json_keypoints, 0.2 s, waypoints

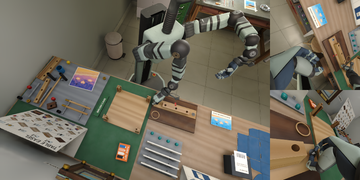R 366 -247 31, 4 -3 -100, -11 -99 3, 10, tips 15 23 91, 15 54 92, 5 38 55, -8 35 49. L 474 141 244, -32 -91 -27, -39 -14 91, 20, tips 12 -23 105, 18 -55 105, 3 -55 105, -10 -56 102. Base. Camera 526 -590 962, -33 26 -91, 55 83 3
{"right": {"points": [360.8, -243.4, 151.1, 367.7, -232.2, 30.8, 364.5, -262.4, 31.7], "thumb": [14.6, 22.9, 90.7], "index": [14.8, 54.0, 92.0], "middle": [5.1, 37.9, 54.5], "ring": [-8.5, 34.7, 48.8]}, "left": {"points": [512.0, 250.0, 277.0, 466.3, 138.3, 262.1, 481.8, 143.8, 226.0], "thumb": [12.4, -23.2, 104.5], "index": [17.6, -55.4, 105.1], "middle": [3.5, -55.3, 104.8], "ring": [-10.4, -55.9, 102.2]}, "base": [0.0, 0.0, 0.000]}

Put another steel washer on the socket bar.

{"right": {"points": [360.4, -243.4, 147.3, 366.8, -237.3, 27.2, 364.6, -257.1, 27.7], "thumb": [15.1, 27.1, 88.8], "index": [15.7, 48.4, 89.8], "middle": [5.2, 37.9, 54.5], "ring": [-8.4, 34.7, 48.7]}, "left": {"points": [512.0, 250.2, 277.0, 466.5, 138.5, 261.8, 481.7, 144.0, 226.2], "thumb": [12.3, -23.2, 104.5], "index": [17.6, -55.6, 105.1], "middle": [3.5, -54.7, 104.9], "ring": [-10.5, -55.7, 102.2]}, "base": [-0.2, -0.2, 0.000]}
